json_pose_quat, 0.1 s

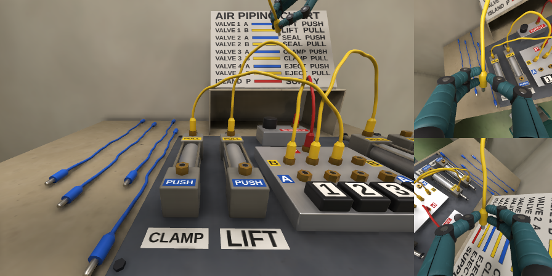R 585 -444 340, 22 65 -73, 91 13 39, 8, tips 0 -12 145, 12 13 146, -12 14 147. L 400 -86 347, 66 -21 -72, -64 -67 -39, 8, tips 0 14 145, 12 -11 146, -12 -12 147. Base. Head -25 20. Camera 186 -39 196, 85 -40 -34, -42 -91 0
{"right": {"position": [0.585, -0.444, 0.340], "rotation": [0.118, -0.560, -0.741, -0.351], "gripper": 0.008, "thumb": [0.000, -0.012, 0.145], "index": [0.012, 0.013, 0.146], "middle": [-0.012, 0.014, 0.147]}, "left": {"position": [0.400, -0.086, 0.347], "rotation": [0.054, -0.836, 0.405, -0.367], "gripper": 0.008, "thumb": [0.000, 0.014, 0.145], "index": [0.012, -0.011, 0.146], "middle": [-0.012, -0.012, 0.147]}, "base": [0.000, 0.000, 0.000], "head": [-0.435, 0.348]}

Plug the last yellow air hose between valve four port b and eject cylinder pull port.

{"right": {"gripper": 0.000, "thumb": [0.000, 0.008, 0.135], "index": [0.012, -0.003, 0.139], "middle": [-0.012, -0.004, 0.139]}, "left": {"rotation": [0.054, -0.836, 0.405, -0.368], "gripper": 0.000, "thumb": [0.000, -0.006, 0.135], "index": [0.012, 0.005, 0.139], "middle": [-0.012, 0.005, 0.139]}, "base": [-0.034, -0.033, -0.088], "head": [-0.435, 0.347]}
